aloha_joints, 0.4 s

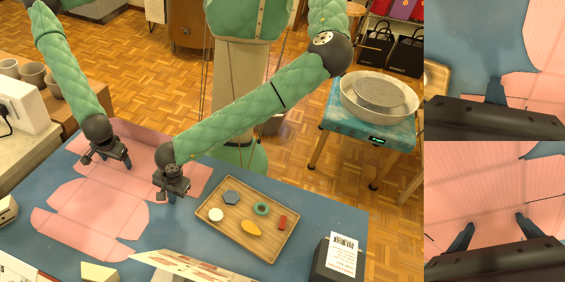R joints 70 61 -99 99 86 -73 54, 667 -409 16, -22 6 -97, -27 -96 0, 90. L joints 86 0 -123 71 97 -58 50, 794 -182 12, 0 0 -100, -35 -94 0, 0. Torso joints 797. Camera 1379 -34 888, -71 -4 -71, -11 99 5
[1.501, -0.005, -2.142, 1.238, 1.691, -1.004, 0.870, 0.00, 1.220, 1.059, -1.726, 1.729, 1.505, -1.275, 0.943, 0.82, 0.797]

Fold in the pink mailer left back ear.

[1.526, -0.006, -2.172, 1.285, 1.634, -0.936, 0.943, 0.00, 1.206, 1.050, -1.732, 1.717, 1.515, -1.266, 0.934, 0.82, 0.794]
